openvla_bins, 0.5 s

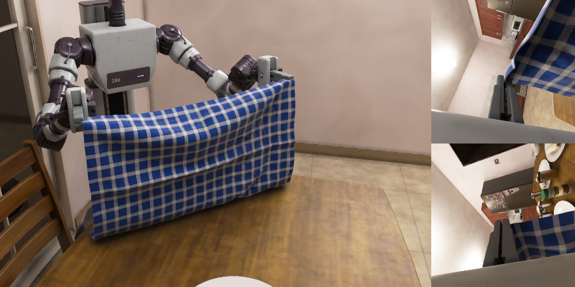R -326 -48 1090, 28 35 -89, 2 93 37, 2. L 232 -190 1375, 58 28 -76, 5 92 38, 2. Camera 813, 0 -90 -44

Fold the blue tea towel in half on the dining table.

151 198 119 139 126 129 0 150 197 119 137 126 134 1
